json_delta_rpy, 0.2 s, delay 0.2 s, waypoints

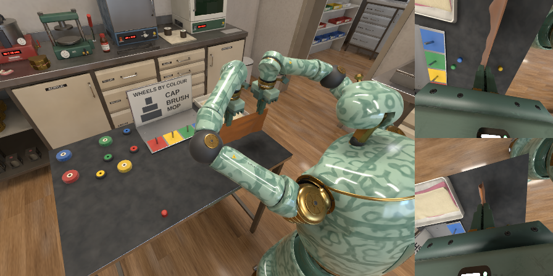R 528 33 166, 0 0 -100, -100 1 0, 2. L 535 201 168, -1 0 -100, -100 1 1, 2. Base. Camera 39 633 691, 60 -41 -68, -54 -84 2

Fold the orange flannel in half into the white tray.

{"right": {"position": {"x": 0.2, "y": 1.7, "z": -0.8}, "rotation": {"roll": 0.3, "pitch": -0.1, "yaw": 0.3}, "grip": 0.00}, "left": {"position": {"x": 0.1, "y": 1.8, "z": -0.5}, "rotation": {"roll": 0.2, "pitch": -0.1, "yaw": -0.1}, "grip": 0.00}, "base": {"forward": 0.7, "left": -18.6, "turn_left": 0.0}}
